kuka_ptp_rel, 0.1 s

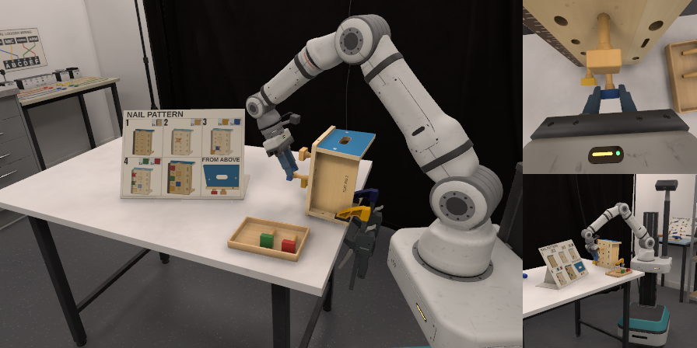R joints 45 36 91 -8 79 165, 387 -365 104, -40 21 -89, 45 89 1, 32. Torso joints 385. Base. Camera 492 645 570, -1 -91 -43, -100 3 -4

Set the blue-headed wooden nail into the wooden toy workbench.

PTP_REL {A1 0.11, A2 0.05, A3 -0.08, A4 0.10, A5 -0.02, A6 0.62}
GRIP(21.8)
